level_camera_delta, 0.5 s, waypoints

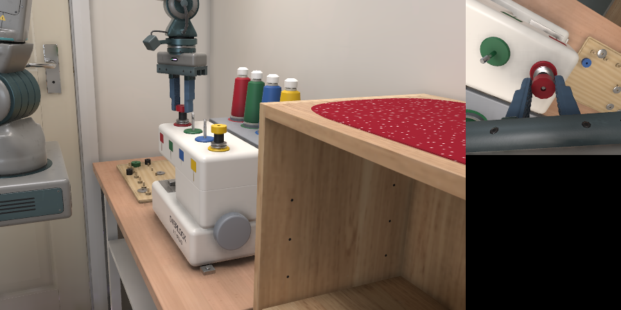R -113 191 1075, 0 100 0, -82 0 58, 28. Camera 1160, 0 27 96, 100 -2 0

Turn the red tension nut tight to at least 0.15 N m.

R500500501500499499515
